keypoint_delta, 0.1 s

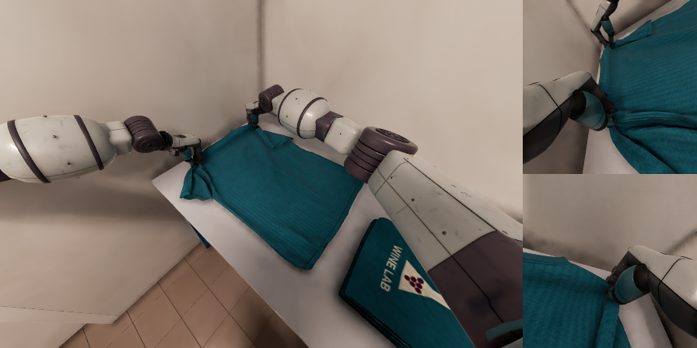R -45 522 802, -6 99 13, -46 -15 87, 0, tips 21 49 154, 31 63 155, 5 60 153. L -278 526 532, 2 100 4, -40 4 -91, 0, tips 23 -48 154, 31 -67 156, 6 -62 153. Base. Head 0 49. Camera 553, 0 75 66, 100 0 0

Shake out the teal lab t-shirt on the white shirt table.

R500500500511504481490497520t501482500i499522500m501523501 L500500500491502479509500520t499518500i499483499m500479501 B500500500 E500499
